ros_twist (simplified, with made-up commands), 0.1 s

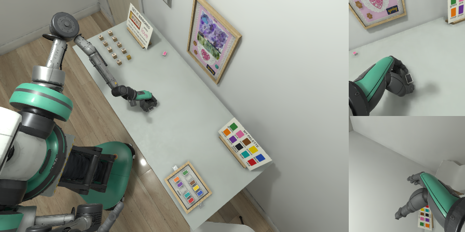R 516 -99 559, 67 72 17, 74 -65 -13, 96, tips 15 -12 123, 21 106 124, 4 106 125, -13 107 122, -28 104 102. L 384 394 21, 28 -27 -92, -69 -73 0, 25, tips 15 -19 124, 15 -75 125, 6 -44 74, -10 -40 66, -22 -40 59. Base. Camera 567 4 1004, -4 35 -94, 98 18 3

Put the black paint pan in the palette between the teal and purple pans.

right_twist: {linear: {x: 0.000, y: 0.000, z: 0.000}, angular: {x: 0.00, y: 0.00, z: 0.00}}
right_gripper: {position: 0.096}
right_thumb: {thumb_x: 0.000, thumb_y: 0.000, thumb_z: 0.000}
right_index: {index_x: 0.000, index_y: 0.000, index_z: 0.000}
right_middle: {middle_x: 0.000, middle_y: 0.000, middle_z: 0.000}
right_ring: {ring_x: 0.000, ring_y: 0.000, ring_z: 0.000}
right_little: {little_x: 0.000, little_y: 0.000, little_z: 0.000}
left_twist: {linear: {x: 0.000, y: 0.002, z: -0.006}, angular: {x: 0.00, y: 0.00, z: 0.00}}
left_gripper: {position: 0.026}
left_thumb: {thumb_x: 0.000, thumb_y: 0.000, thumb_z: 0.000}
left_index: {index_x: 0.000, index_y: 0.000, index_z: 0.000}
left_middle: {middle_x: 0.000, middle_y: 0.000, middle_z: 0.000}
left_ring: {ring_x: 0.000, ring_y: 0.000, ring_z: 0.000}
left_little: {little_x: 0.000, little_y: 0.000, little_z: 0.000}
cmd_vel: {linear: {x: 0.000, y: 0.000}, angular: {z: 0.00}}
